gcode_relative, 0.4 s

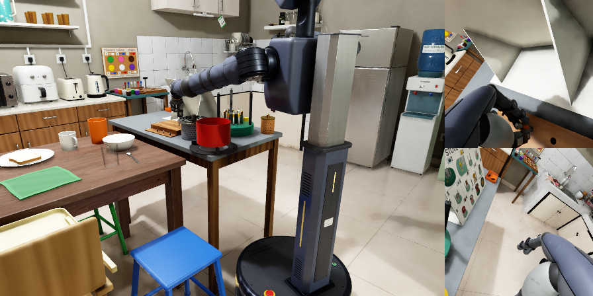R 516 -239 1133, 0 0 -100, 100 0 0, 95, tips 15 -8 124, 24 102 126, 7 101 125, -10 40 66, -22 39 60. L 769 245 868, 4 -1 -100, -95 32 -4, 5, tips 15 -33 125, 24 -53 126, 7 -53 126, -10 -40 66, -22 -39 59. Base. Camera -848 843 1248, 83 -45 -32, -48 -88 0

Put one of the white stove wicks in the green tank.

T1 G91 G1 X0.0 Y0.0 Z0.0 A0.0 B0.0 C0.0 S94.4
T2 G91 G1 X0.0 Y0.1 Z3.5 A0.0 B0.0 C0.0 S0.0
T2 M100 (thumb) 0.4 -9.5 -3.7
T2 M100 (index) -1.8 3.7 -3.5
T2 M100 (middle) -0.7 2.0 -3.2
T2 M100 (ring) 0.1 -0.1 -4.4
T2 M100 (little) 1.1 -1.0 -3.9
